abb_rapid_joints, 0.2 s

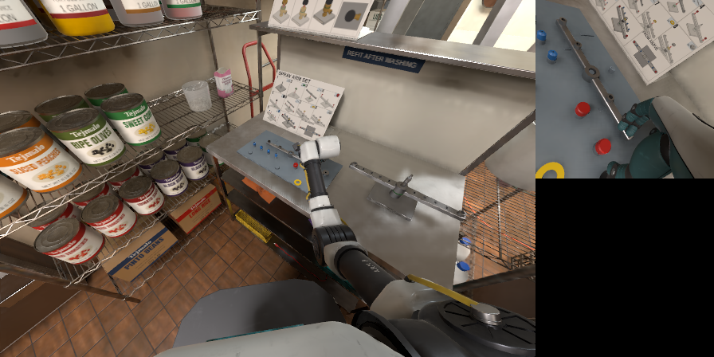R joints 34 4 75 -7 -74 16, 618 -289 946, 0 0 -100, 96 -29 0, 43, tips 15 18 125, 24 76 126, 6 76 126, -10 40 66, -22 39 59. Torso joints 425. Base. Camera 72 -13 1525, 65 -8 -76, -13 -99 0
MoveAbsJ [34.4,3.7,75.1,-6.7,-73.5,15.7], vmax, fine, tool0;
g_MoveTo 43.1;
Set_thumb [15.0,17.6,124.7];
Set_index [23.8,75.8,125.8];
Set_middle [6.2,75.7,125.8];
Set_ring [-9.7,40.0,66.1];
Set_little [-21.6,39.3,59.3];
Set_torso [424.5];
Set_base [0.0,0.0,0.0];

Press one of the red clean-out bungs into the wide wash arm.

MoveAbsJ [34.3,3.0,73.8,-7.5,-72.3,16.1], vmax, fine, tool0;
g_MoveTo 37.3;
Set_thumb [15.0,21.6,124.7];
Set_index [23.8,70.8,125.8];
Set_middle [6.2,70.7,125.8];
Set_ring [-9.7,39.9,66.1];
Set_little [-21.2,39.3,58.7];
Set_base [-0.1,-0.1,0.0];
